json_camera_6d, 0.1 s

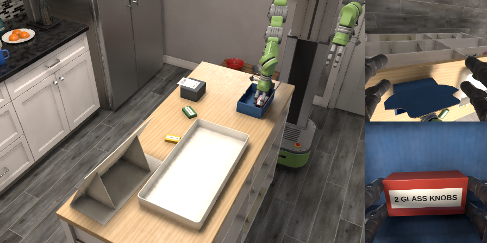R 446 -116 2025, 1 76 64, 52 -55 65, 94, tips 19 -55 147, 18 54 147, -18 55 147, -18 -55 147. L 745 -292 1798, -23 92 33, -40 22 -89, 96, tips 18 56 147, 18 -56 147, -18 -56 147, -18 56 147. Base. Camera 2133, -1 -77 -64
{"right": {"position": [0.446, -0.116, 2.025], "rotation": [-0.852, -0.334, 0.402, 0.523, -0.552, 0.650], "gripper": 0.094, "thumb": [0.019, -0.055, 0.147], "index": [0.018, 0.054, 0.147], "middle": [-0.018, 0.055, 0.147], "ring": [-0.018, -0.055, 0.147]}, "left": {"position": [0.745, -0.292, 1.798], "rotation": [0.889, 0.335, -0.313, -0.397, 0.219, -0.891], "gripper": 0.096, "thumb": [0.018, 0.056, 0.147], "index": [0.018, -0.056, 0.147], "middle": [-0.018, -0.056, 0.147], "ring": [-0.018, 0.056, 0.147]}, "base": [0.000, 0.000, 0.000]}

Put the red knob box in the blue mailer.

{"right": {"position": [0.446, -0.113, 2.026], "rotation": [-0.853, -0.334, 0.402, 0.523, -0.550, 0.651], "gripper": 0.091, "thumb": [0.019, -0.056, 0.147], "index": [0.018, 0.055, 0.147], "middle": [-0.018, 0.056, 0.147], "ring": [-0.018, -0.056, 0.147]}, "left": {"position": [0.745, -0.292, 1.798], "rotation": [0.889, 0.335, -0.314, -0.397, 0.220, -0.891], "gripper": 0.096, "thumb": [0.018, 0.057, 0.147], "index": [0.018, -0.056, 0.147], "middle": [-0.018, -0.056, 0.147], "ring": [-0.018, 0.056, 0.147]}, "base": [0.000, 0.000, 0.000]}
